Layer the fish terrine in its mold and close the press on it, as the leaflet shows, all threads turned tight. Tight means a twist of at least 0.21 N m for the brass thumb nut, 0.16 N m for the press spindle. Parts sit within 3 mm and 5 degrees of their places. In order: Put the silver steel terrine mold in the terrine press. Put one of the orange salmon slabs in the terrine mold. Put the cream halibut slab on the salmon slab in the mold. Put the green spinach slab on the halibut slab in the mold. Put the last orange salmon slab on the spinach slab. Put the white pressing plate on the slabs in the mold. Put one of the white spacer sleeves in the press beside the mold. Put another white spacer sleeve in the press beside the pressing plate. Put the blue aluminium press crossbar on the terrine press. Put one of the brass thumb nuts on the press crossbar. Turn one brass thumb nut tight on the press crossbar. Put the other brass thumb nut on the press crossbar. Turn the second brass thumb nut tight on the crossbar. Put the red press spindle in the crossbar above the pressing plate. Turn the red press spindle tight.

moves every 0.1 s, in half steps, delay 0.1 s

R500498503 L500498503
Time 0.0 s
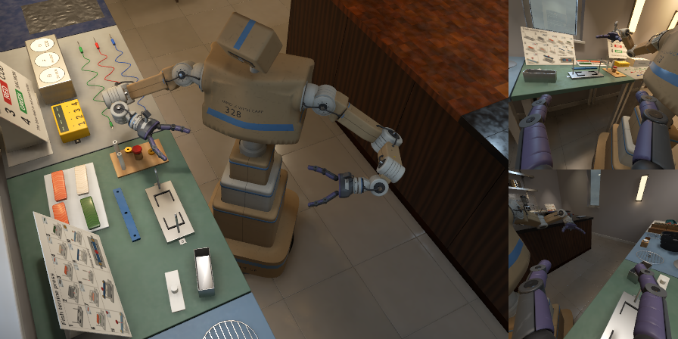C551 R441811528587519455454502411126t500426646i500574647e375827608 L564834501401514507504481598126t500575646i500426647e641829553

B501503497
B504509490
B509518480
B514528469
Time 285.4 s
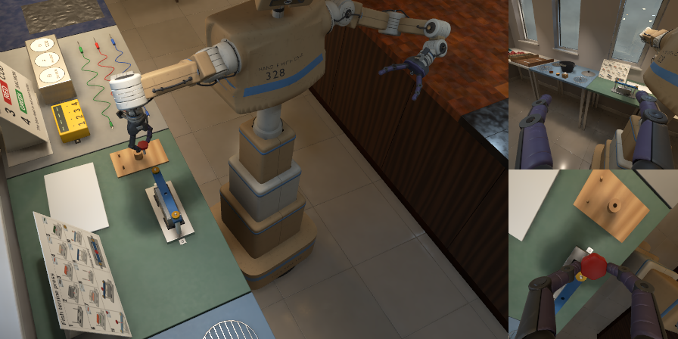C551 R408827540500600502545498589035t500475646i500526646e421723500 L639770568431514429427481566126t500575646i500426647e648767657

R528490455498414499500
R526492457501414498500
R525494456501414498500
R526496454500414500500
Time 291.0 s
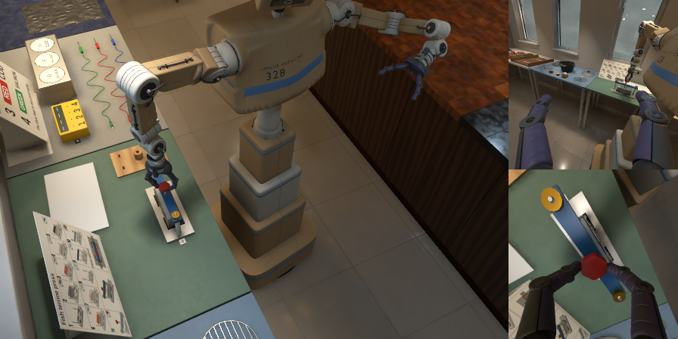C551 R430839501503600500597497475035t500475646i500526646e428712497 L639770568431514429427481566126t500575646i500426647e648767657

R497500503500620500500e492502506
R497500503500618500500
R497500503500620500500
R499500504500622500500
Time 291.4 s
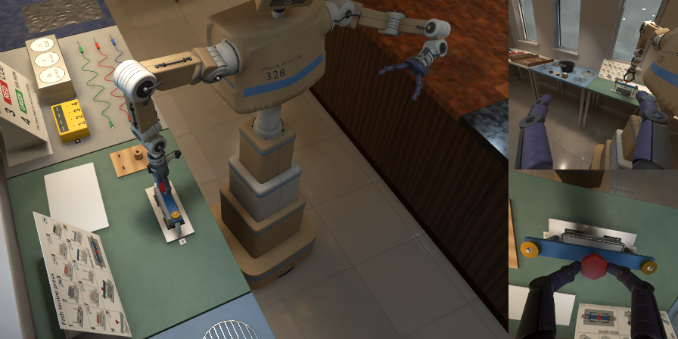C551 R430839502502600498547497412035t500475646i500526646e426713499 L639770568431514429427481566126t500575646i500426647e648767657

R500500503500622500500
R499500502500610500500e497504500
R499500502500574500500
hold
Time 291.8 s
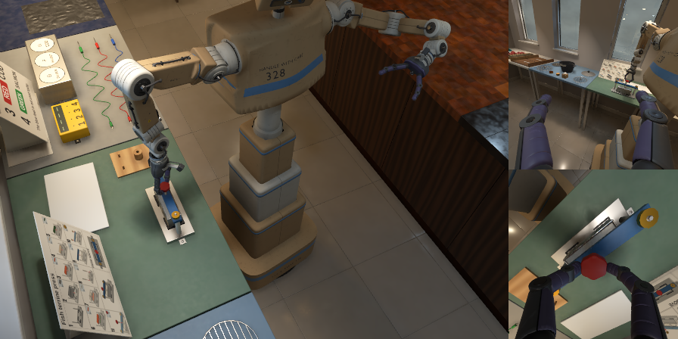C551 R430839502499600497466497406035t500475646i500526646e424713500 L639770568431514429427481566126t500575646i500426647e648767657

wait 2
Rt500512496i500481494
Rt500504499i500493499
Rt500499500i500501500
Rt500497500i500503500
Rt500496500i500505500
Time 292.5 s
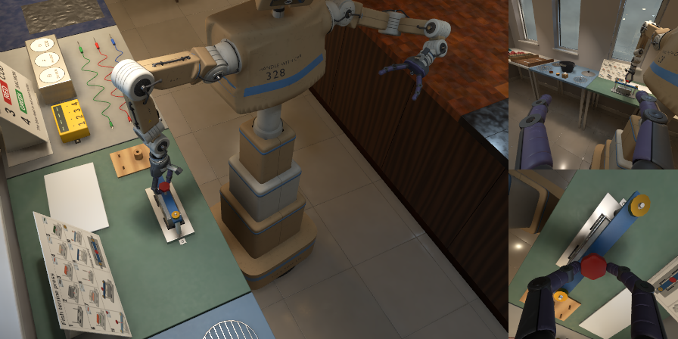C551 R430839502499600497454497411037t500473646i500527647e425713500 L639770568431514429427481566126t500575646i500426647e648767657

Rt500495500i500505500
Ri500503500
hold
hold
R499498502503500500500
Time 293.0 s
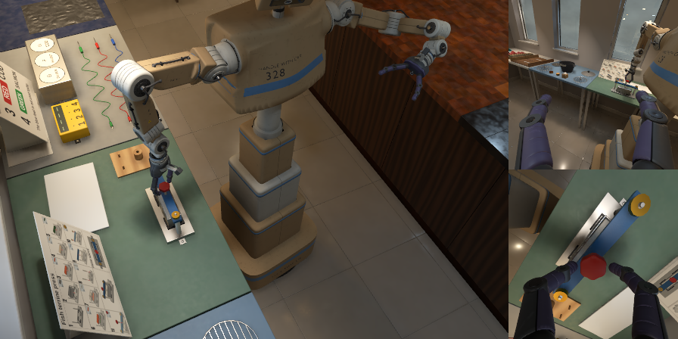C551 R430839502499600497454497411048t500467646i500532647e424713500 L639770568431514429427481566126t500575646i500426647e648767657

R500496500507492498500
R500496500504452498500
R500496500501408498500
R499498502500382500500
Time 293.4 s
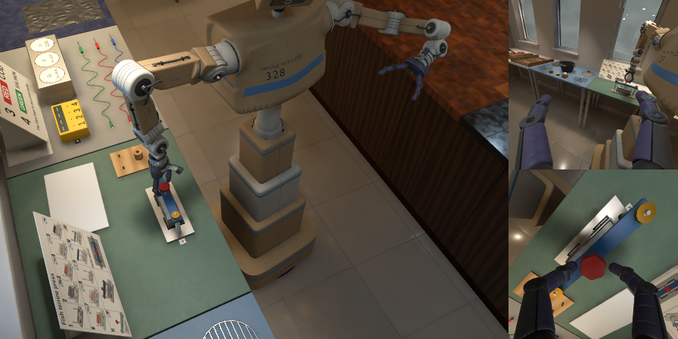C551 R430839502500600500474500403048t500467646i500532647e425713500 L639770568431514429427481566126t500575646i500426647e648767657

R499498502500376500500e512500489
R500498503500374500500
R500498503500376500500
R499498502500378500500
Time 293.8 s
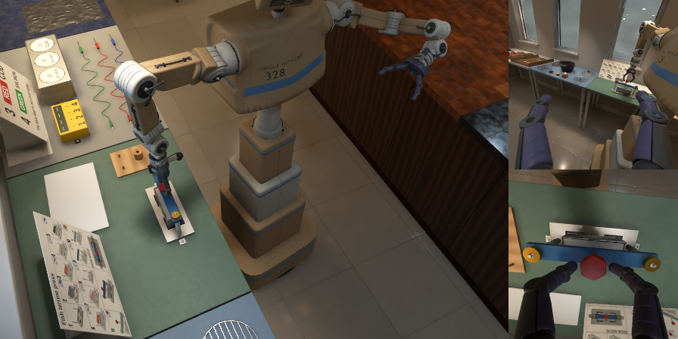C551 R431839502500600500558500418048t500467646i500532647e427713498 L639770568431514429427481566126t500575646i500426647e648767657

R499498502500380500500e512500489
R499496502500376500500
R499498502500376500500
R499498502500374500500
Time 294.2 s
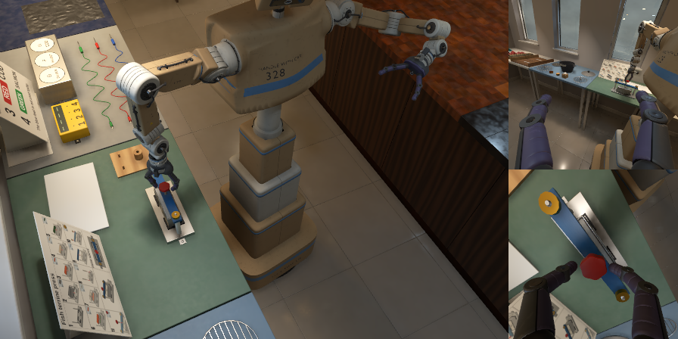C551 R430839502500600500600500490048t500467646i500532647e429713496 L639770568431514429427481566126t500575646i500426647e648767657

R499498502500376500500e511502491
R499498502500378500500
R499498502500374500500
R499498502500374500500e515502489
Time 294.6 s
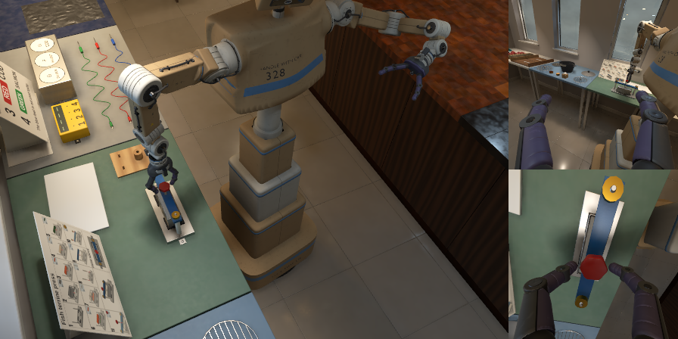C551 R430839501500600500571500570048t500467646i500532647e430713495 L639770568431514429427481566126t500575646i500426647e648767657

R497498503500378500500
R499498504500376500500
R500496503498378499500e511502491
R499498502498378499500
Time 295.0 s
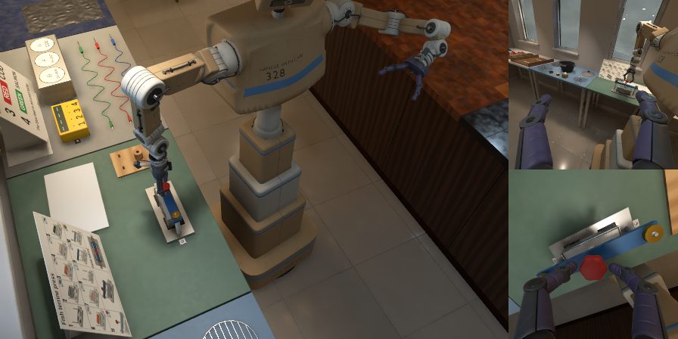C551 R430839502500600500492500600048t500467646i500532647e433713493 L639770568431514429427481566126t500575646i500426647e648767657

R499498502500378500500
R499498502500376500500e513504490
R499498502500376500500
R499498502500378500500
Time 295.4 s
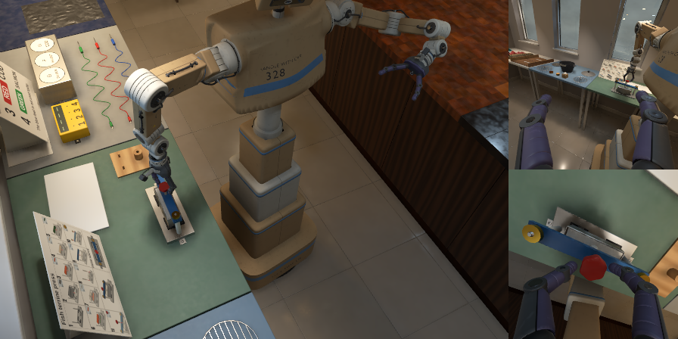C551 R430839502500600500418500558048t500467646i500532647e435714491 L639770568431514429427481566126t500575646i500426647e648767657

R499498502500384500500e513504490
R499498504500426500500
hold
R497498503500496500500
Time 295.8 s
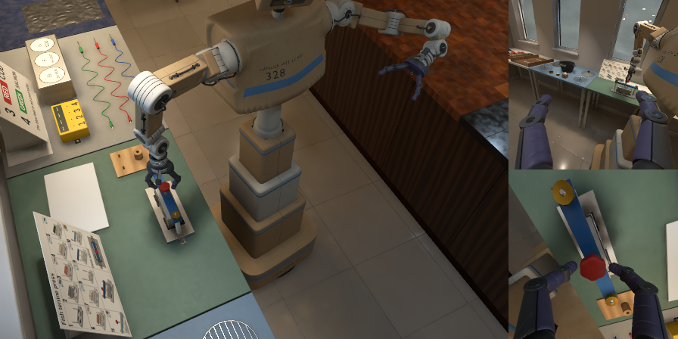C551 R431839502499600500400499496048t500467646i500532647e437714489 L639770568431514429427481566126t500575646i500426647e648767657

hold
R499498502t500505500i500495500
hold
Rt500505500i500495500
Rt500505500i500495500
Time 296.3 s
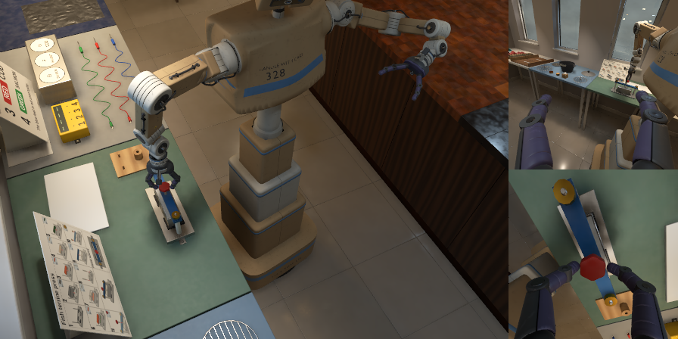C551 R430839502499600500400499496040t500471646i500528647e437714489 L639770568431514429427481566126t500575646i500426647e648767657

Rt500500499i500495500
Rt500504499i500495499
Rt500510497i500486496
Rt500517495i500478492
Rt500517494i500477491
Rt500518494i500476491
Rt500517495
hold
R499496502498508499500
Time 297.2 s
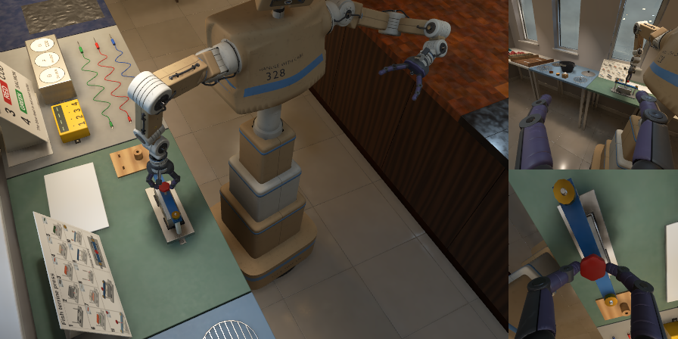C551 R431839502499600500400499496035t500474646i500525646e437714489 L639770568431514429427481566126t500575646i500426647e648767657

R499496502498548499500
R499498502500592500500
R499498502500614500500e493496505
R499498502500620500500
